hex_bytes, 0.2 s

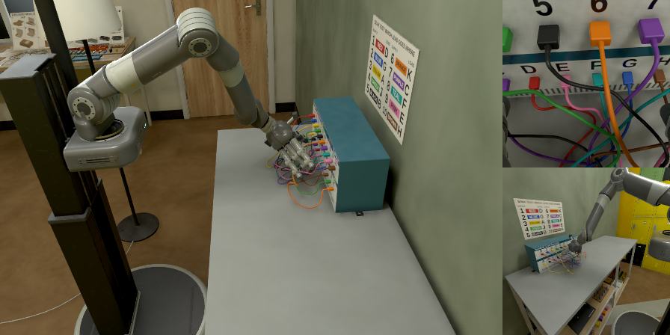R 163 789 1265, 74 67 2, -4 7 -100, 152, tips 0 -93 176, 30 123 159, 0 91 178, -30 124 157. Base. Camera 893, -3 55 83, 100 5 0

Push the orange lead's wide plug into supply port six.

8067FE8668008008000008008008008008127ED800800800800800800800800800
